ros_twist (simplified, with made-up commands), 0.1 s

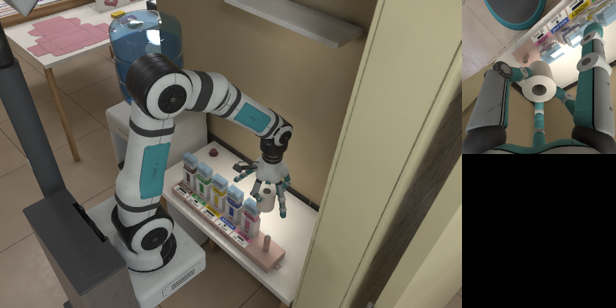R 460 -43 277, 0 1 -100, 100 4 0, 52, tips 0 -34 146, 100 -33 140, 21 28 146, -19 27 146, -89 -29 145. Base. Camera -191 -551 1185, 51 53 -68, 74 -68 3

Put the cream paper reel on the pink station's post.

twist: {linear: {x: -0.056, y: -0.112, z: -0.182}, angular: {x: 0.00, y: 0.00, z: 0.00}}
gripper: {position: 0.037}
thumb: {thumb_x: 0.000, thumb_y: 0.000, thumb_z: 0.000}
index: {index_x: 0.000, index_y: 0.000, index_z: 0.000}
middle: {middle_x: 0.000, middle_y: 0.000, middle_z: 0.000}
ring: {ring_x: 0.000, ring_y: 0.000, ring_z: 0.000}
little: {little_x: 0.000, little_y: 0.000, little_z: 0.000}
cmd_vel: {linear: {x: 0.000, y: 0.000}, angular: {z: 0.00}}
